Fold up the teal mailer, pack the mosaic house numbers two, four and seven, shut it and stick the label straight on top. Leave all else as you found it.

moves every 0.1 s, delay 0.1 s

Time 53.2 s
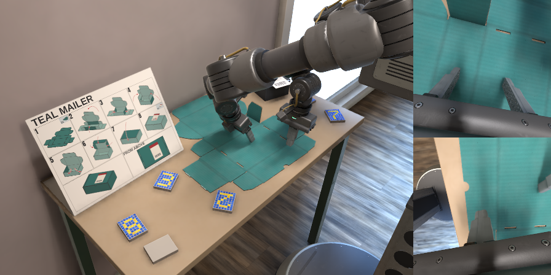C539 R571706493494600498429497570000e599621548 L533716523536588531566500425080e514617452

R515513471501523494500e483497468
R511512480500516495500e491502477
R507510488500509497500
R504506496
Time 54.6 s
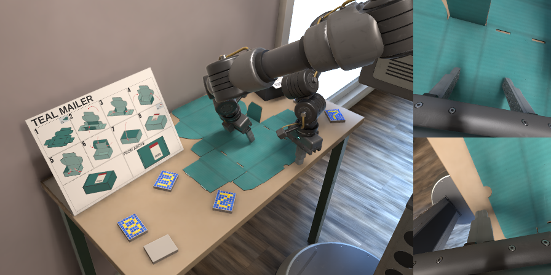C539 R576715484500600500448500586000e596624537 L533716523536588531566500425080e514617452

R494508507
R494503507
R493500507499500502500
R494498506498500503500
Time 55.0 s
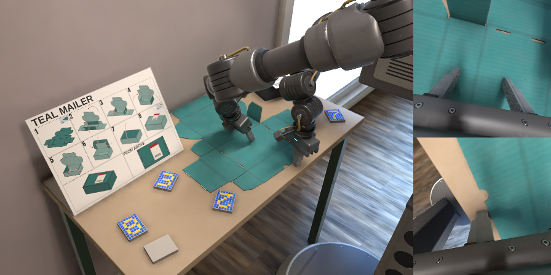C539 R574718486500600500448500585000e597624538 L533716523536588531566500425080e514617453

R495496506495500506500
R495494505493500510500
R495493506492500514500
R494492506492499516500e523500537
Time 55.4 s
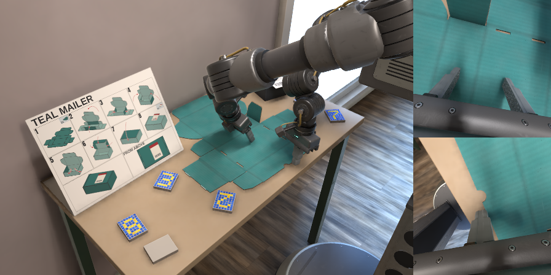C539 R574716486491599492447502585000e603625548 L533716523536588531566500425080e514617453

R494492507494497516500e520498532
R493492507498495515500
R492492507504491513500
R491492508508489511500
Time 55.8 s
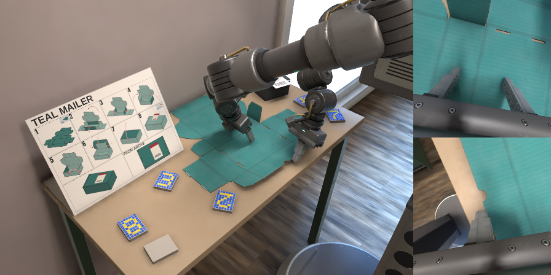C539 R574713487474595484443499582000e608625557 L533716523536588532566500425080e514617452

R491493508511487510500
R491493507512487509500
R490492508512490509500
R487491511512494509500
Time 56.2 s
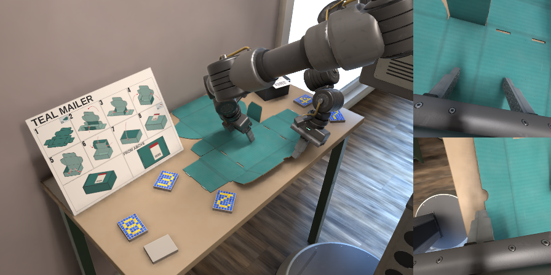C539 R573711488464593490430481569000e606622557 L533716523536588531566500425080e514617453

R483490514509500509500e492493498
R480490518505505507500
R476490523502507505500
R476490525499507503500
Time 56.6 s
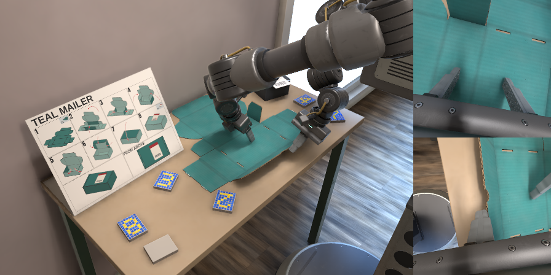C539 R568706492455589500433466565000e604620557 L533716523536588531566500425080e514617453

R476492526498506502500
R477497526498504501500e498485513
R477504525
R479510524
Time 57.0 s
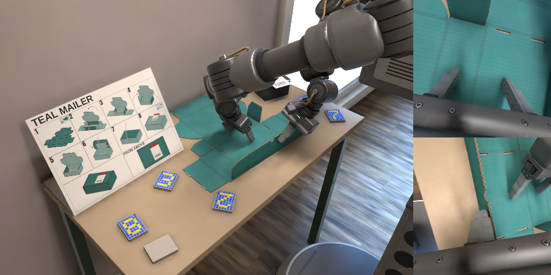C539 R560703502453588501438466571000e604615562 L533716523536588531566500425080e514617453

R483515519
R487517516
R491515511
R493514508
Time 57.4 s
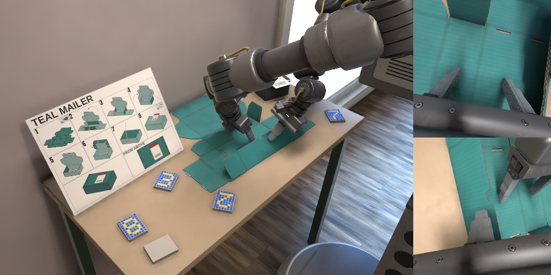C539 R554708508453588501438466571000e605615563 L533716523536588531566500425080e514617453

R494514507
R495513506
hold
R497509504
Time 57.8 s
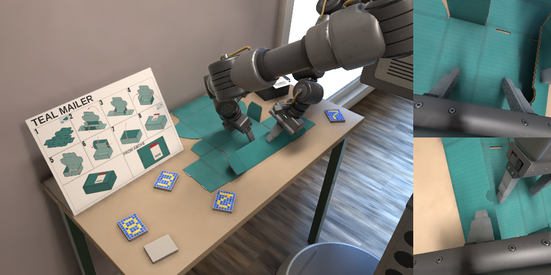C539 R554710509452588501438465571000e605615563 L533716523535588531566500425080e514617453

R500503501
R504495496e497498499
R511487488e497498499
R519483480e499501497
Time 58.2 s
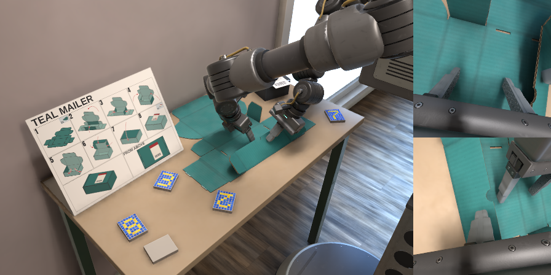C539 R555708508452588502438465571000e604615563 L533716523536588531566500425080e514617452

R526488478499500498500e502507494
R531497481499500496500
R536507492499501493500
R541515504498502490500
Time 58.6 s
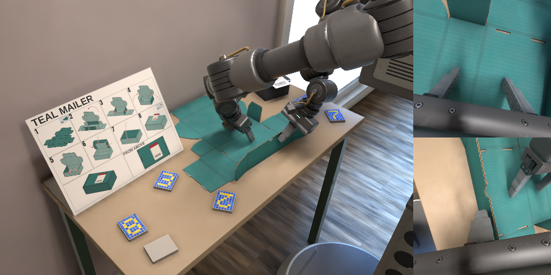C539 R566704499456590501437468571000e607619561 L533716523536588531566500425080e514617453

R542518515497502487500e518507512
R540517521497502487500e517502515
R530513519498502489500
R520509513499501492500
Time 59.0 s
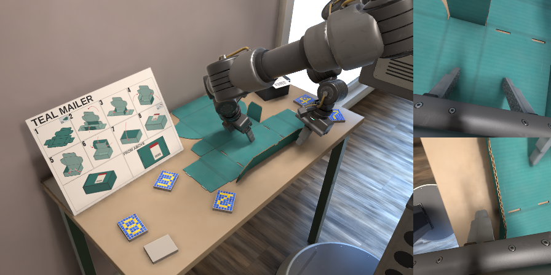C539 R583711505471596500435481574000e614621567 L533716523536588531566500425080e514617452

R509505506
hold
hold
hold
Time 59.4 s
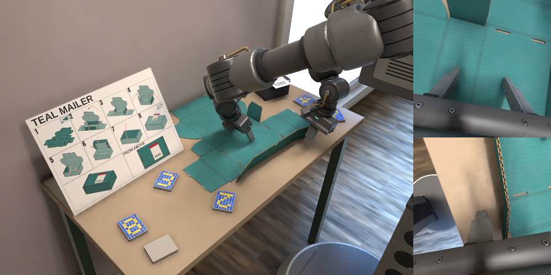C539 R587712507476597499435484574000e615621568 L533716523536588531566500425080e514617452

hold
R500502506500500501500
R501503512501500501500
R501504520503500502500
R498504526504500503500
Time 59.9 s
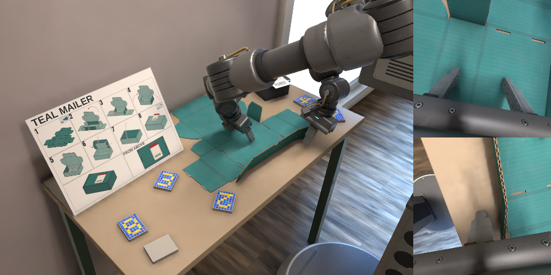C539 R587713509475597500435483574000e617621569 L533716523536588532566500425080e514617452

R494501530e508488517
R487498531e505483518
R479495527497500498500e499481514
R473494521494500495500e493481509
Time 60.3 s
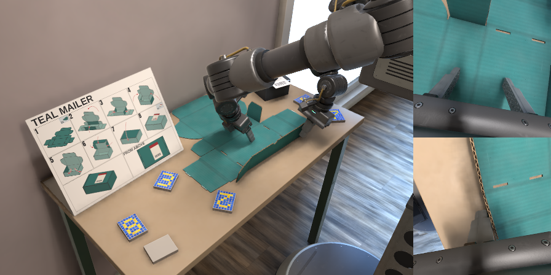C539 R584713521472596503435479573000e620615576 L533716523536588531566500425080e514617453

R468493510491500493500e484483501
R465494500490500491500
R467497489489500490500
R471499480488500489500
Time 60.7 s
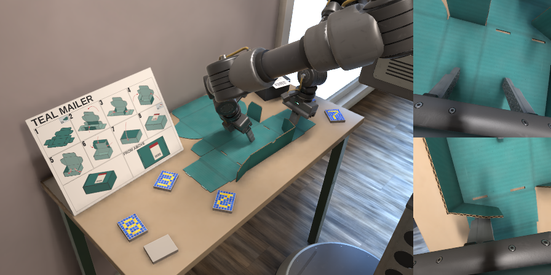C539 R573711525481598493434492575000e615610576 L533716523536588531566500425080e514617452

R479502474489500490500
R485503472491500492500
R492504476494500495500
R497503482496500497500
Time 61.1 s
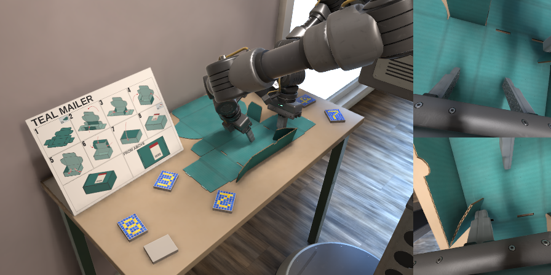C539 R564711515494597478434513574000e606611568 L533716523536588531566500425080e514617452

R499502493
R498499502500500500500 L500508499
R497495513502500502500
R497491522504500504500 L500506499
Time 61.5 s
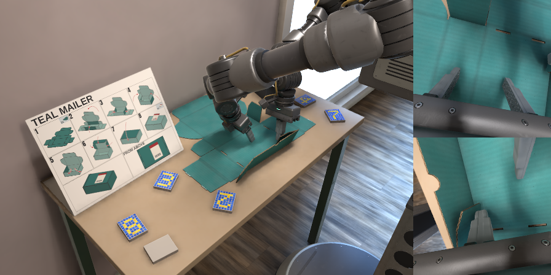C539 R564711511497597475435517574000e604612565 L533716523536588531566500425080e514617452

R496486527505500505500e505484518 L500503499
R496484528505500504500 L500499499
R497485521504500503500 L500496499
R498489513503500502500 L500493499
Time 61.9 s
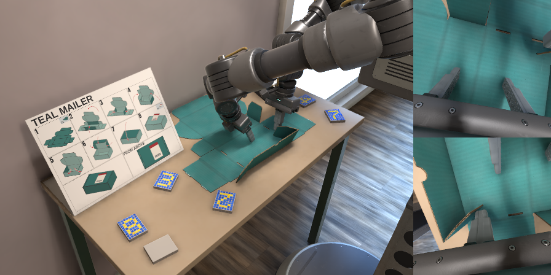C539 R562706521491598481434508575000e606607571 L533716523535588531566500425080e513617452

R499493505502500502500
hold
hold
hold
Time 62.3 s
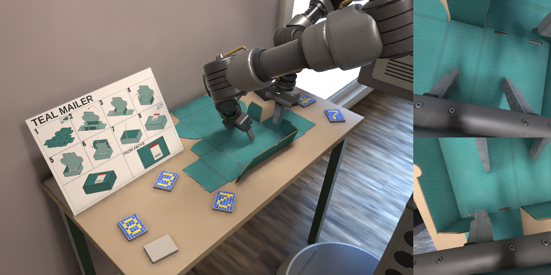C539 R562703524488598484434504575000e607604574 L533714523536588531566500425080e512616451

hold
hold
R501500499
R502500499
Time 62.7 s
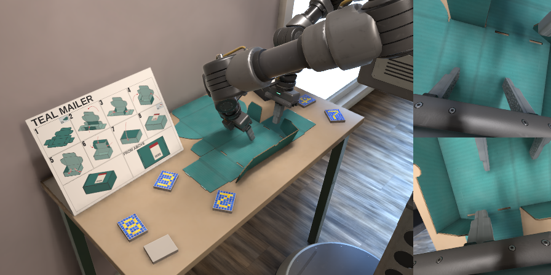C539 R562703524488598484434504575000e607604574 L533714523536588531566500425080e512616451

hold
hold
hold
R498501498500500501540 L498498499498497500460
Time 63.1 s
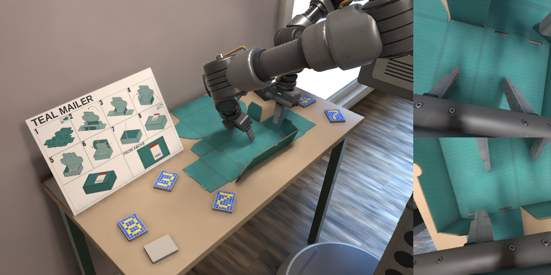C539 R562703524488598484434504575000e607604574 L533714523536588531566500425080e512616451

R496501497501500502540 L495496498496493499460
R492502496502500505540 L490493496493486499460
R489503495502500507540 L486491494491481498460
R485504492501500508540 L481491491489476499460
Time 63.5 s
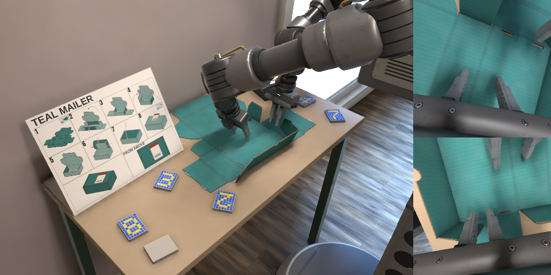C539 R559704523482597486434499575032e607606573 L530711522532590529578492438034e511615450

R482504489501500509540 L476492488488472499466
R478504485499500509534 L472494484487470500500
R476504482496500508500 L470497482487470501500e494495493
R475503479493500506500 L469498481487470501500e495494495
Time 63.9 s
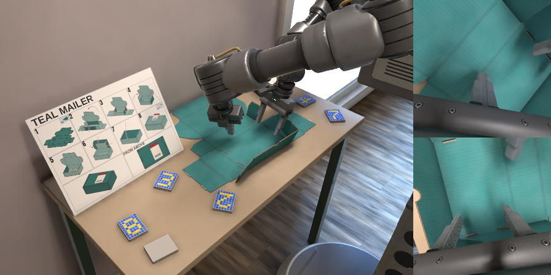C539 R550706517471595485434492575080e606610569 L519709516521595523596485476000e508613446

R474503477491499506500 L468498480487470502500e496495497
R474504477491499505500 L468498480488470502500e497496499
R475505478492500505500 L468499480488470502500
R477507480492500505500 L465501478489471503500
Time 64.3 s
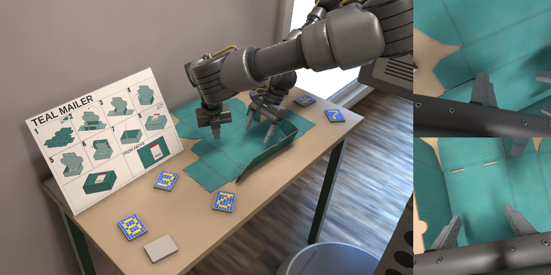C539 R541707509466590475434496575080e605613565 L507708509512598515598486515000e507612445

R480509481492500505500e496512485 L464503476489473503500
R483509484494500505500 L464505476491478504500
R485508487495500504500 L466506479493482505500
R489506491496500503500 L473506483495487504500
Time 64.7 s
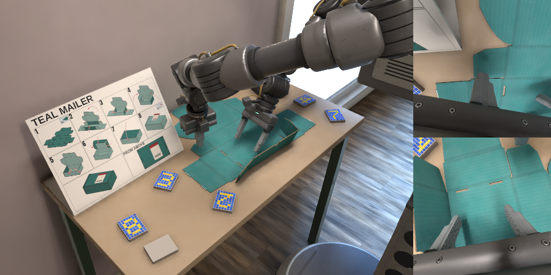C539 R532711501460585465434499575080e603618557 L491710498503600503585496553000e507611446

R493503494497500502500 L483504489497491503500
R497501497 L492502495
hold
hold
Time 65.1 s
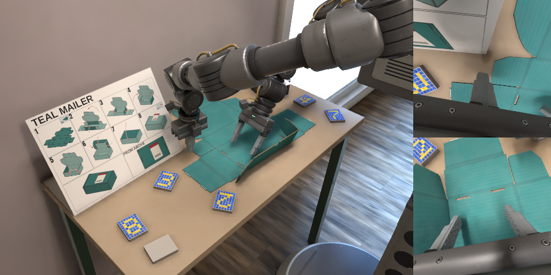C539 R530712499458583463434500575080e603620555 L486711495500600500580500559000e507611447

hold
R501502500 L500502500
R501504500 L501505500
R501507500 L502508500
R501509500 L502511501
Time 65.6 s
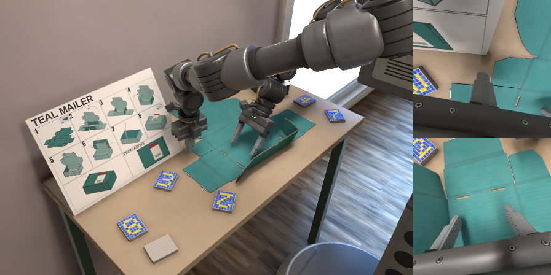C539 R530713499458583463434500575080e603621554 L487713495500600500581500559000e508612448

R501510499 L502512502
R501510500 L504512503
R501507500 L505509504
R502508501 L505506504
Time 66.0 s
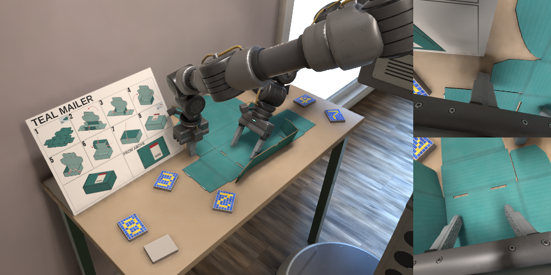C539 R531715499458583463434500575080e603622553 L488717496500600500581500559000e511615451

L504502505
L503499504
L503494504
L504488504
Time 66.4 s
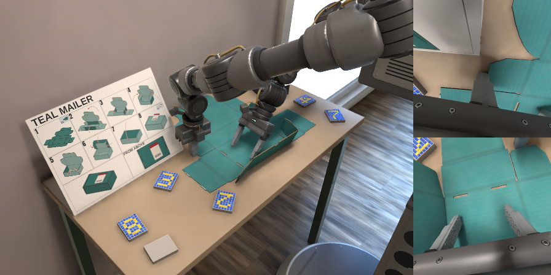C539 R531715499458582463434500575080e603622553 L489717497499600500581501559000e512615452

R501508500 L506482506
L508479508501501498500
L512478511503501496500
L515479514504501494500
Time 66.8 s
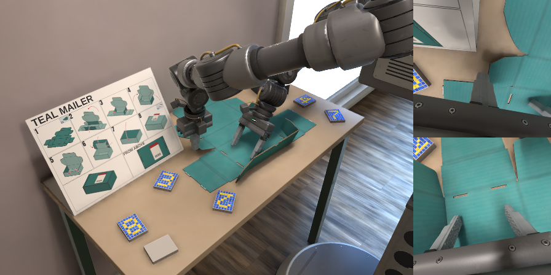C539 R531716499458583463434500575080e603622553 L491710498500600500581500559000e508612449

L520482518506501492500e494493495
L523486521508500490500e496496495
L525493523509500489500
L523497522509500489500
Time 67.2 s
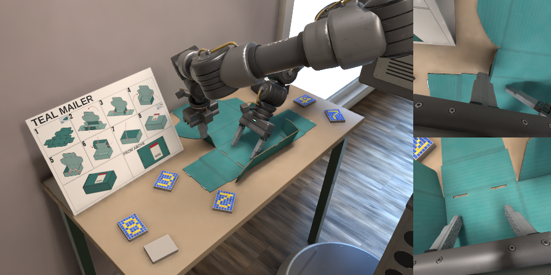C539 R531716499457583463434500575080e604622553 L500702507512599510580484558000e506610446

L523503522509500490500
L521509521509500490500
L519515519507500492500
L515518517505500494500
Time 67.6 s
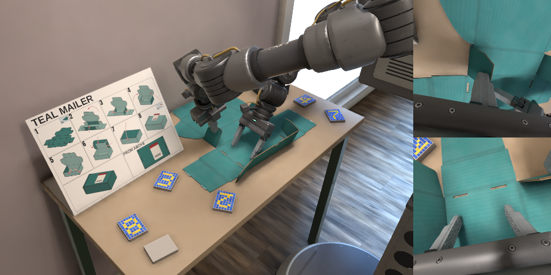C539 R531716499458583463434500575080e604622553 L508704514524595521577469556000e508613447

L511520513503500496500
L506520509502500498500
L503518504
L501514502
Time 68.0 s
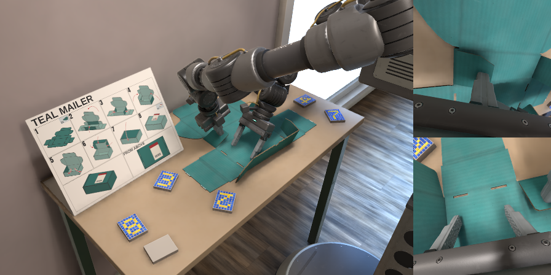C539 R531716499457583463434500575080e604622553 L513713519528593525575463554000e515617454

L499509500
hold
L497499500
L496494498
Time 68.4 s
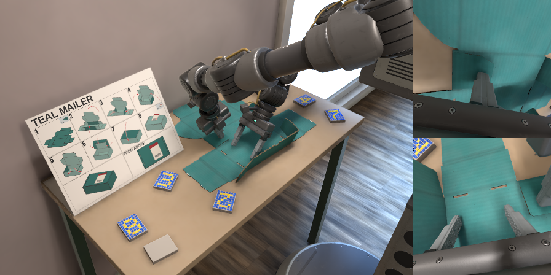C539 R531716499457583463434500575080e604622553 L513714519528593525575463554000e517618455

L492485495498499501500
L489478492495498502500
L485474488490496505500
L483474485485496507500
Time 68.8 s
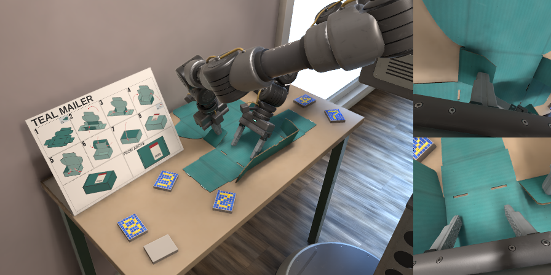C539 R531716499458583463434500575080e604622553 L510707516525594521575467557000e513616452

L482477484481497509500
L486483486480498509500
L490490490483499507500
L494494494488500505500
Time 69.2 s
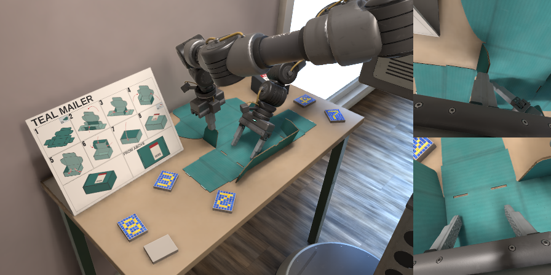C539 R531716499457583463434500575080e603622553 L504698510512599496575494566000e513606461

L496497496493501503500
hold
hold
hold
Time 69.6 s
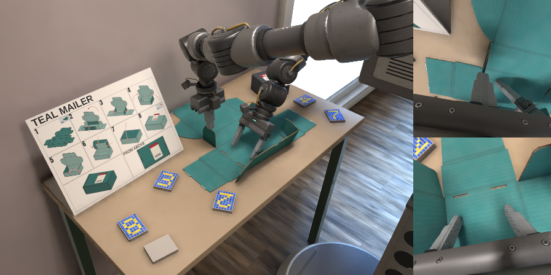C539 R531716499457583463434500575080e603622553 L503697509509599490575500566000e515605465

L499501501
L499501501500500500536
hold
L499502501
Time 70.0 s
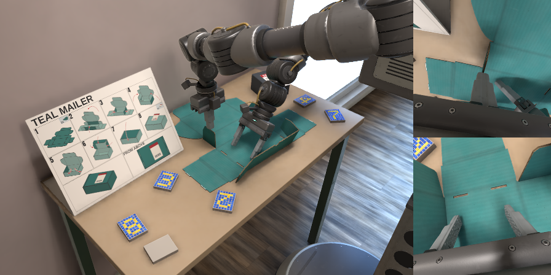C539 R531716499458583463434500575080e603622553 L503697509509599490575500566000e515605465

L500504501
L500506501
L500509501
L500511501500501500500
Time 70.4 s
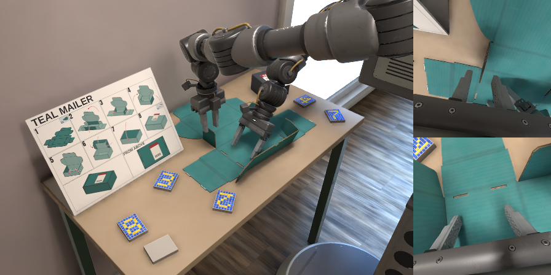C539 R531716499458583463434500575080e604622553 L504699509509599490575500566036e516606466

L500514500
L499513500
L499510500
L499506501
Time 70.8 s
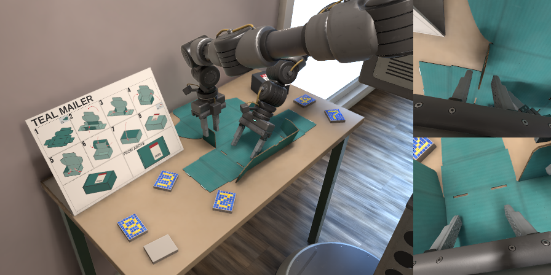C539 R531716499458583463434500575080e604622553 L504704509509599489576500565036e519607468

hold
hold
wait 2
L498502500
L497502500
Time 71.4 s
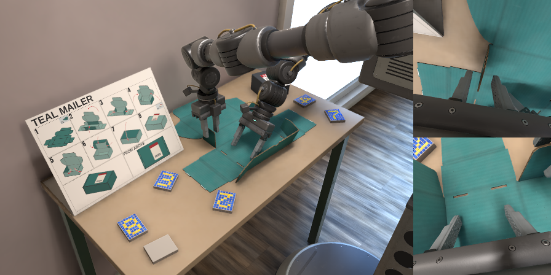C539 R531716499458583463434500575080e604622553 L504705510509599490576500565036e520608469

hold
hold
hold
L500503501500500500464
L500504502
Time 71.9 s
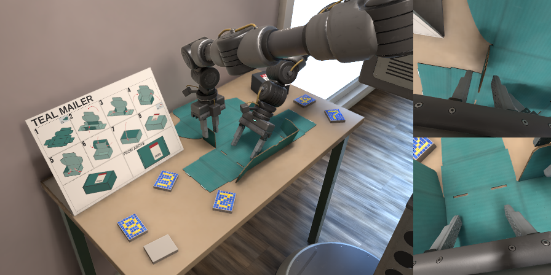C539 R531716499458583463434500575080e603622553 L504705510509599490576500565036e520608470

L501504502
L501503502
L500503501
hold
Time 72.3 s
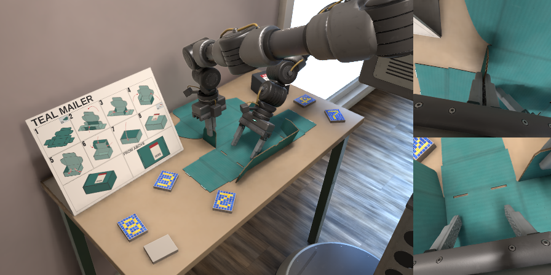C539 R531716499458583463434500575080e603622553 L504706510508599489576500565002e522608471

hold
L500503500
L501502499501500500505
L503502497502500501500
L505500494503500501500
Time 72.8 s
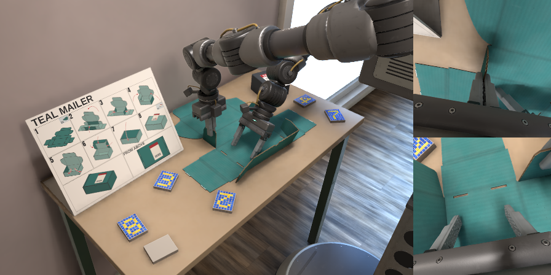C539 R531716499457583463434500575080e604622553 L504705510507599490576501565002e519609468

L509500489505500502500
L513500485506500503500e476510457
L517502481506500504500
L520505478506501503500
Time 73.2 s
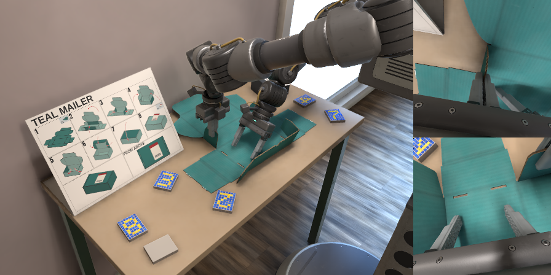C539 R531715498458583462433500575079e604622553 L506705507499600500575501566003e509612450

L523510476506502503500
L524516475505502502505
L522524477504502502500
L519529481505502503500
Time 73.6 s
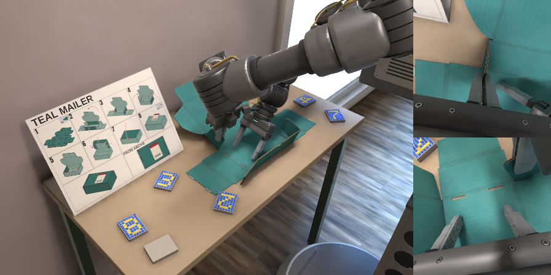C539 R532715498458583462433500574078e603622553 L513705500488599512575501567004e507618434

L513530486505502503500
L509530490504502502500
L505527494502502500500
L503523497500502499500
